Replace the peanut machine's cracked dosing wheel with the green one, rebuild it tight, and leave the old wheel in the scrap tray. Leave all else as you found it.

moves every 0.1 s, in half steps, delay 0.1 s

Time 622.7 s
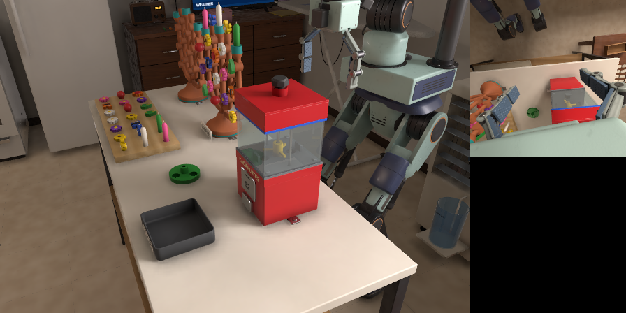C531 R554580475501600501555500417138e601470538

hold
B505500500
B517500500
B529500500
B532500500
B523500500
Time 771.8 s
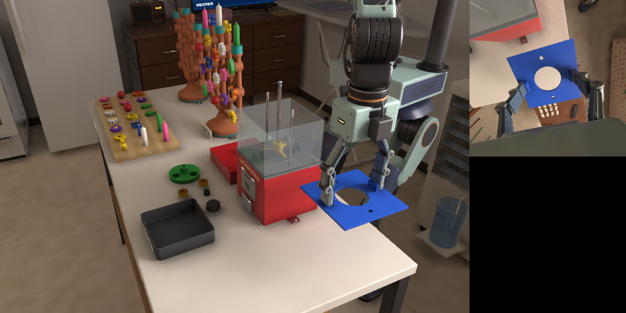C531 R556615403500600501591500542105e570508481

R502592498
R500582500
R498572500
R500552500
R500538500
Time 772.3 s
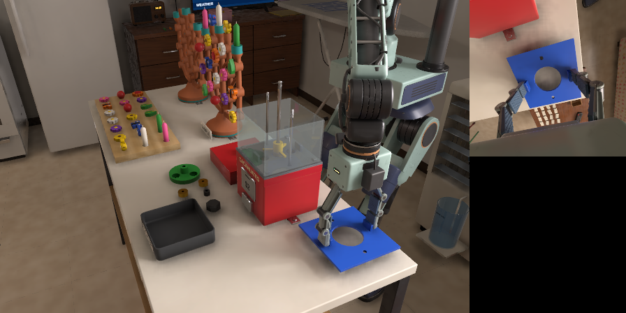C531 R556636402500600500591500541105e569519476

R500524500
R500512500
hold
R500504500
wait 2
R500502500500500500517
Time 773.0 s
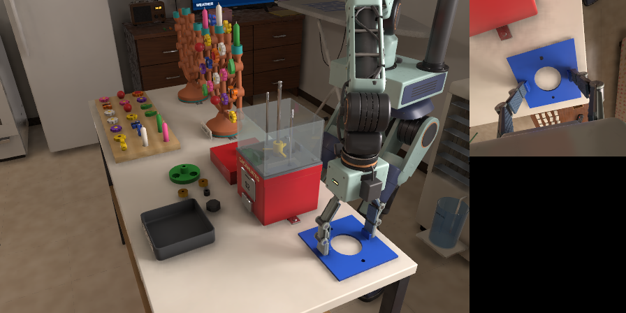C531 R556640402500600500591500542105e568521475

R500500500
R500498500
R500496500
R500490500
R500480502
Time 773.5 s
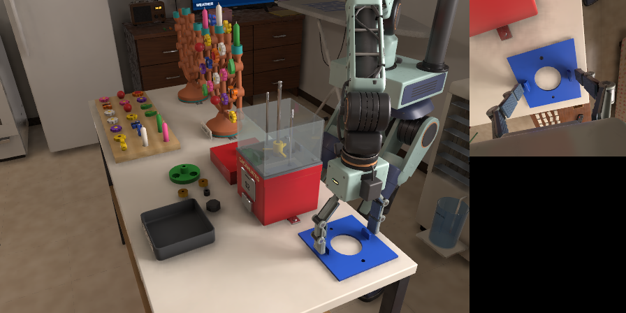C531 R556639402500600500591500542122e568520475

R500462502
R500446502
R498432504
R497422510500500500460
R494412517500500500460
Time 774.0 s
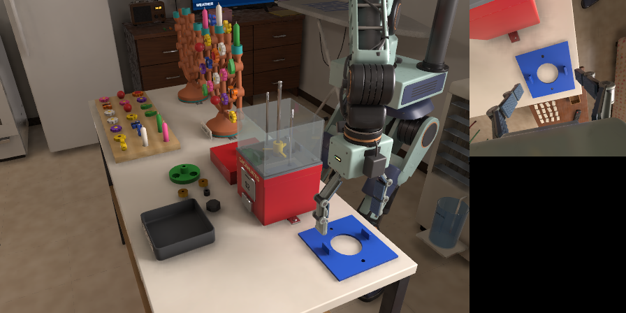C531 R555623403500600500591500542121e569511480

R491406523500500500460
R487402530502500500460
R486402538502500500460
R481402544500500500460
R480404551500500500460
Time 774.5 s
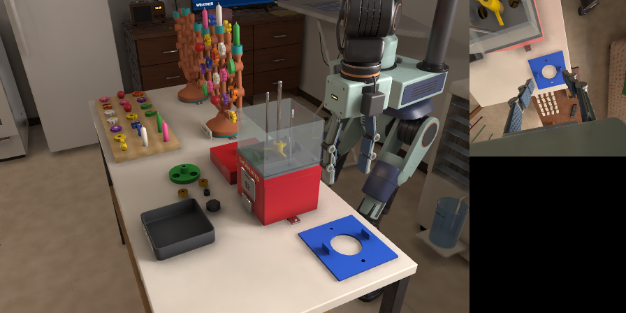C531 R552596412500600499591501542057e571495493

R476410557502500500473
R475422563
R472432570
R472448572
R472472570
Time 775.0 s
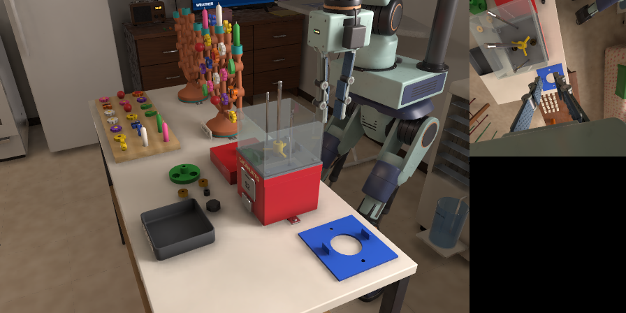C531 R545576430500600499591501542030e574482511

R472494570
R471508566
R476516555
R483520540
R489518527
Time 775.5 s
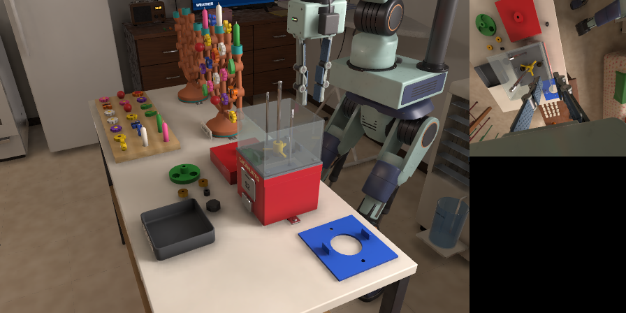C531 R538577446500600499591500542030e576477520

R495512513
R498504504
hold
R500500500
hold
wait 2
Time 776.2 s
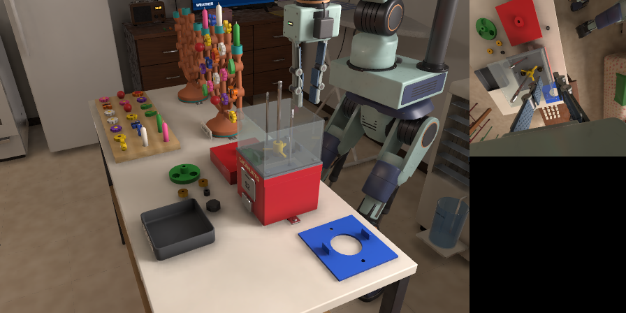C531 R538579448500600500591500542030e576477521

R500508500
R500518500
R500530498
R502538498500502500500
R502538500
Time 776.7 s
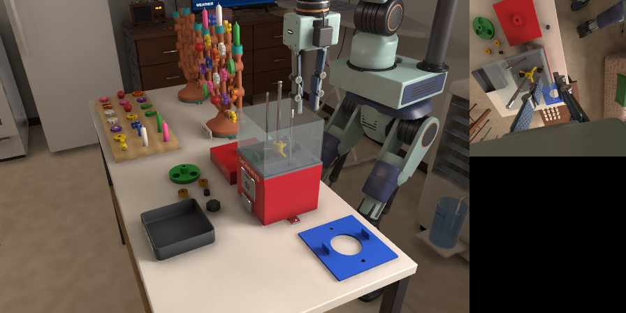C531 R538585448500600500591500541030e575478519

R500534500
R498524500
R500516500
R500510500
hold
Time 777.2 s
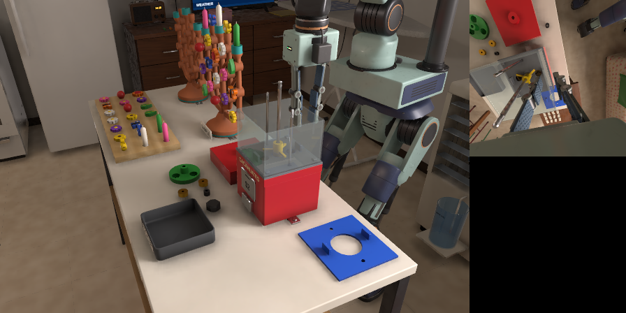C531 R538591448500600500591500541030e573479517

hold
R500500500500500500470
hold
hold
hold
hold
